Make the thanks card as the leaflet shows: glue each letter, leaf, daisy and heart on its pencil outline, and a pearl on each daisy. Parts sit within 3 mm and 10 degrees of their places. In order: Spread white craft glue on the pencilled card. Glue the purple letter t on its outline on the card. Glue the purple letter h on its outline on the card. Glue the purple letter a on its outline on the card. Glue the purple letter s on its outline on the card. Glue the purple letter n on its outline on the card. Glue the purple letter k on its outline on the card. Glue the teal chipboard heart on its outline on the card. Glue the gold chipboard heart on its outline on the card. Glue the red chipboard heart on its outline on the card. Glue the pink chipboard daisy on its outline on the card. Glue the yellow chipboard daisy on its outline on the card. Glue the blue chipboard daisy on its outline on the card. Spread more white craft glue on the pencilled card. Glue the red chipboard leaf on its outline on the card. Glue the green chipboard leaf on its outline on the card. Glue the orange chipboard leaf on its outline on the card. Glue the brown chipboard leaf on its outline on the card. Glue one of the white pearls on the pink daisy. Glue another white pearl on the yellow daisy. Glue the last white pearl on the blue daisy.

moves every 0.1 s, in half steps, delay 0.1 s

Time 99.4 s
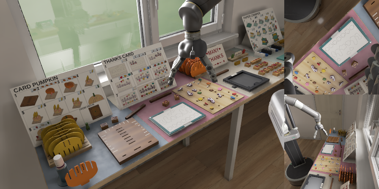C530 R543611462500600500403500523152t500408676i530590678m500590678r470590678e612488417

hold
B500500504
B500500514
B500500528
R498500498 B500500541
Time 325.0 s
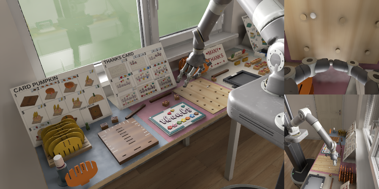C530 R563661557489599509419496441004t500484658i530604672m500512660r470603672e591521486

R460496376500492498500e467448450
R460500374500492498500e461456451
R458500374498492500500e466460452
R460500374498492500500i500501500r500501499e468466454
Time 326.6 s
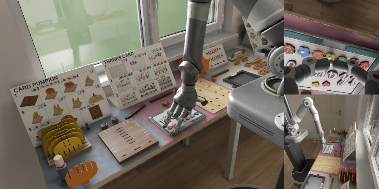C530 R534669467488599507431497428004t500484658i530605671m500512660r470606671e558503452

hold
R502506502i500501500m500497499
R504512501t500502499i500502499r500501499
R502512502i500504498r500503498
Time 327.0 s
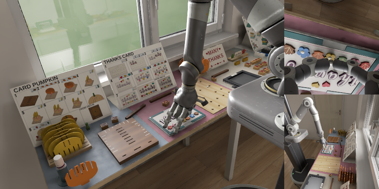C530 R534669467488599506431496428004t500484658i530605671m500512660r470606671e558504453

R500510502i500504497r500504497
Ri500505497m500498499r500505497
Ri500505497r500505497
Ri500504497r500505497
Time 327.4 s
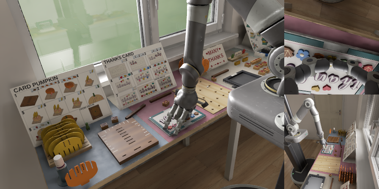C530 R534671467488599506431496428004t500484658i530609669m500512660r470609668e557505455

Rt500501499i500503498
hold
Rt500501500i500500501m500499500r500499500
Rt500499500m500501500r500498501
Rt500498500m500503500
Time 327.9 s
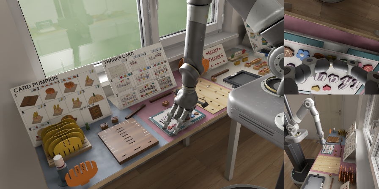C530 R534671467488599506431496428005t500484658i530614666m500512660r470613666e557505455

Rt500497500
hold
R500498500
R500480500i500500499
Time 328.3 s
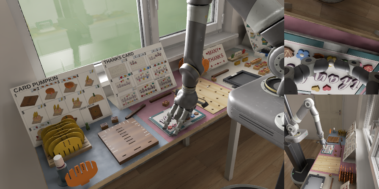C530 R534671467488599506431496428009t500482658i530613667m500515660r470612667e557505455

R504462503500502500500t500499500i500504497m500502500r500505497
R521452525500514500500i500508494r500509494
R545452553498528498500i500510492r500510493
R572468573496540497500i500507494r500507494
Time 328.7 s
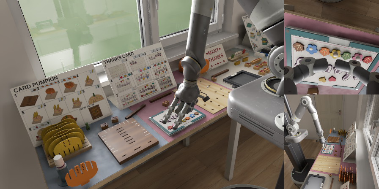C530 R537663471489599507426497433012t500481657i530618663m500516660r470618662e563500451

R587488584496548497500i500505496r500504496
R592498591494552497500i500505496r500503497
R589500597494554497500i500504496r500503497e542510541
R580500605496552499500i500502498r500503497e527516537
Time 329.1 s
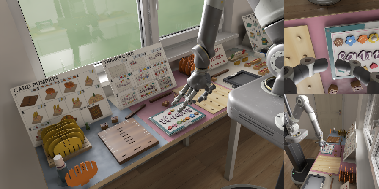C530 R557660490493600506407496465012t500481658i530623658m500517660r470620661e576497458

R569500612496550499500i500502498r500503497
R559500617496546499500i500504496r500503497
R552500622496544499500r500503497
R546500625496544501500
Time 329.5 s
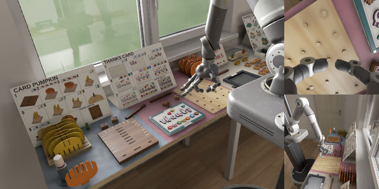C530 R572660515496600504400496501012t500481658i530622659m500517660r470619662e581502467

R540500624498542500500r500503497
R539504616498538500500r500503497
R535510602498534500500
R528522573498526500500
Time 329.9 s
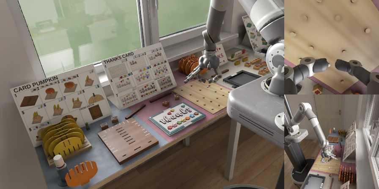C530 R580660539497600502404496529012t500481658i530622659m500517660r470617664e582512477

R517528542500516500500
R508520517r500506495
R502506504502502502500
hold
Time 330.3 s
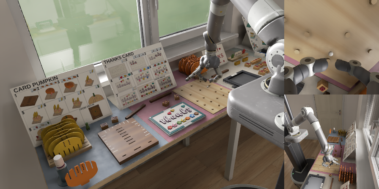C530 R584665550497600501409497542012t500481658i530622659m500517660r470616664e583521484

Rr500505496
R498502500r500505496
R498510498r500505496
R498522496r500505496e489514505
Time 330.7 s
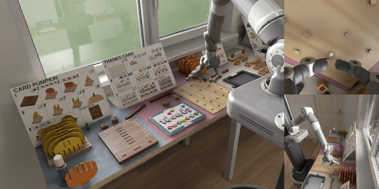C530 R584665550496600502410496543012t500481658i530622659m500517660r470621660e583521484

R500532498e489520509
R500534500e496524513
R502528500e501518510
R500520498r500502498e501512506
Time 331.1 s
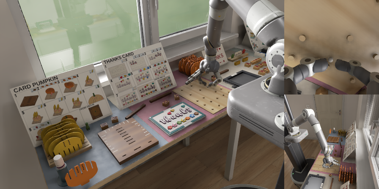C530 R584671549496600501410496542012t500481658i530622659m500517660r470623658e582525486

R500508500e500504502
R500502500
hold
Rt500504500i500503498m500495499r500502498
Rt500505500
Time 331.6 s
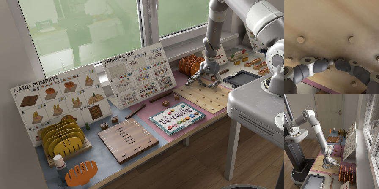C530 R584674549496600502410496542012t500481658i530622659m500517660r470623659e582527487

Rm500495500
Rt500504500m500495500
Rt500499500m500499500
Rt500501499i500497502m500497498r500501499
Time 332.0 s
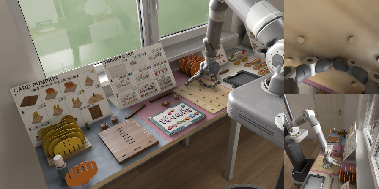C530 R584674549496600502410496542005t500485658i530624657m500513660r470622660e582527487

Rt500502498i500493506m500496497r500497503
Rt500503498i500493506m500495497r500494505
Ri500492506r500493506
Ri500492506r500493505
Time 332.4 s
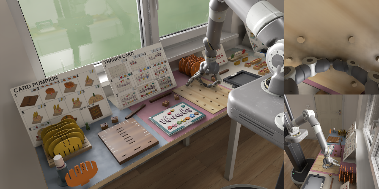C530 R584674549496600502410496542004t500484658i530619661m500512660r470619662e582527487

Ri500492506r500495504
R500498500i500492505r500497502
R500486500500500498500i500492505
R499470496i500493504
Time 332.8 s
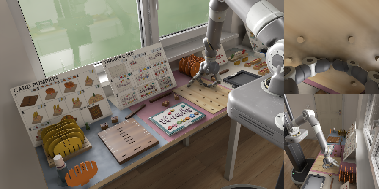C530 R584674549496600502410495542004t500484658i530611668m500512660r470612668e582527487

R493454479i500494503r500503498
R486446455i500497502
R476456422m500496498
R472474395500500500500
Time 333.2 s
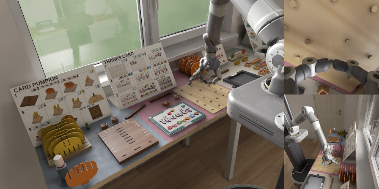C530 R583666546497600502409496542004t500484658i530603672m500512660r470609670e581518481

R471490383i500501499
R471496381
R465500382
R457500383
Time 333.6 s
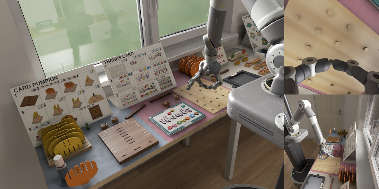C530 R576661520496600503410495542004t500484658i530603672m500512660r470612667e579506470

R443500388i500501500r500501499
R432500396498500500500
R421502405
R418502414
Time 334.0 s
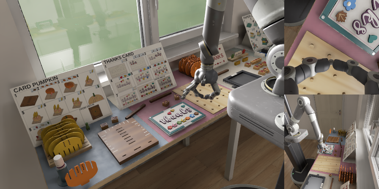C530 R564661495496600503410496542004t500484658i530605671m500512660r470611668e573499459

R426512423
R442524437
R466534458
R486534482
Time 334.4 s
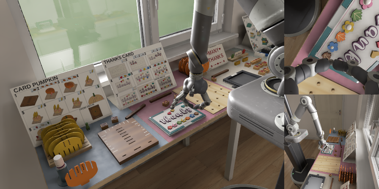C530 R548664478497600502410496542004t500484658i530605671m500512660r470609669e561500451

R495522495
hold
hold
hold
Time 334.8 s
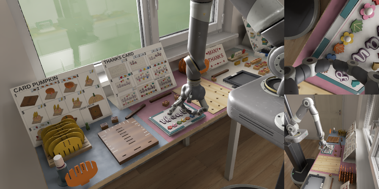C530 R546669476497600502410496542004t500484658i530605671m500512660r470609669e559504454

R500506500t500502499
R500512502i500502499r500505496
R500512502i500503498m500497498r500506495
R500510500i500505497m500497499r500507495
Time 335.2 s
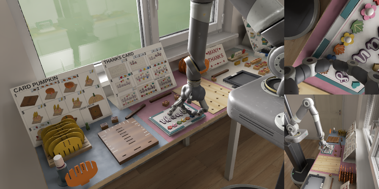C530 R546670476496600502409496542004t500484658i530605671m500512660r470609669e559505456

Ri500505497r500507494
Rt500501500i500505497r500507495
R500502500i500504497r500505496
Ri500503497r500505496
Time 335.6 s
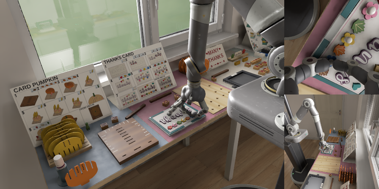C530 R546671476496600502410496542004t500484658i530610668m500512660r470613666e559506457

Ri500502499m500498499r500503498
Rt500501500i500500501m500499500r500501500
Rt500499500i500498502m500501500r500499501
Rt500497500m500502500
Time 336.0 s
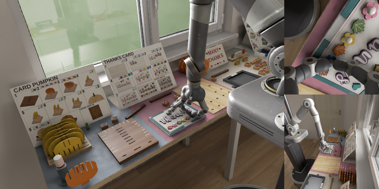C530 R546671476496600502410496542004t500484658i530614665m500512660r470616664e559506457

Rm500503500
Ri500501499m500502500r500499501
R500498500
R500484500i500504497
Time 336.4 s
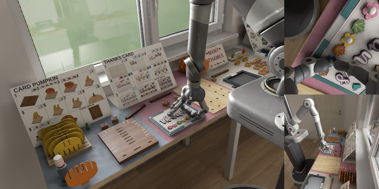C530 R546671476496600502409496542008t500483657i530608670m500514660r470615665e559506457

R500466500
R500444500t500501500i500510492m500501500r500505496e505458443
R498422498i500511492r500507494
R490402497r500506495
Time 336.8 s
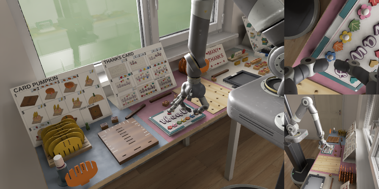C530 R546664476496600502409496542010t500482658i530608670m500515660r470614666e561500450

R479390493t500496500m500504500r500505496e538438402
R460392487498500496500t500487501i500505496m500513500r500505496e544448416
R443402483t500480502i500505496m500520502r500505496
R428430477497500494500t500479509i500505495m500526515r500505495
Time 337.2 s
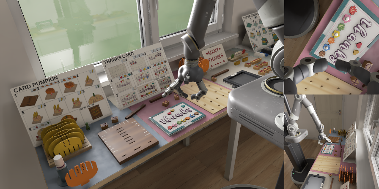C530 R541641474496600502409495542016t500479658i530618663m500519660r470618663e569487430

R424456473497500494500t500473517i500505495m500523516r500505496
R433478478t500469516i500505496m500526514r500504496
R452492486t500468510m500527506r500503497
R477498493498500498500t500469503i500505496m500530502r500505496
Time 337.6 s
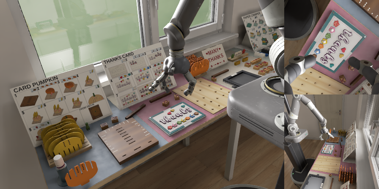C530 R525630469499600501409499542075t500451672i530619662m500549676r470621660e568485421

R494500497t500472500i500504496m500529500r500503497
Rt500477500m500520500
Ri500501499m500514500r500504496
Rt500493500m500507500
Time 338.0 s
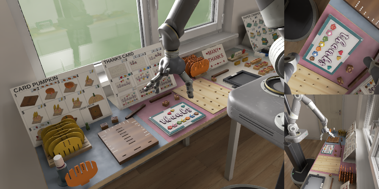C530 R522630468500600500409500542138t500419676i530624658m500580679r470621660e566486421

Rt500496500r500505496
hold
Rr500504496
Rr500501498
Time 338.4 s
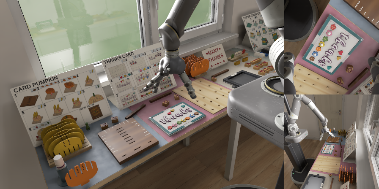C530 R522630468500600500409500542152t500407676i530625657m500591678r470623658e567486421

Rt500501500
hold
Rr500501500
Rr500500501
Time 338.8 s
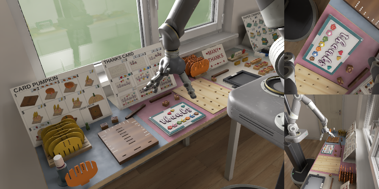C530 R522630468500600500409500542152t500408677i530624657m500591678r470624657e567486421

Rr500500501
hold
hold
hold
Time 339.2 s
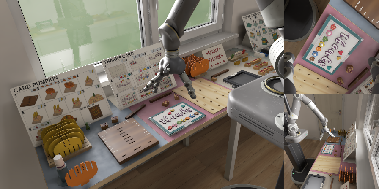C530 R522630468500600500409500542152t500408676i530624657m500591678r470624657e567486421

Rr500501499
hold
hold
hold
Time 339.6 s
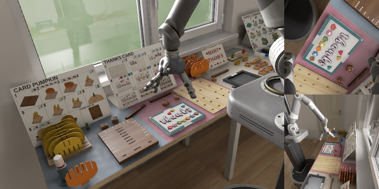C530 R522630468500600500409500542152t500408676i530624657m500591678r470624658e567486421

hold
hold
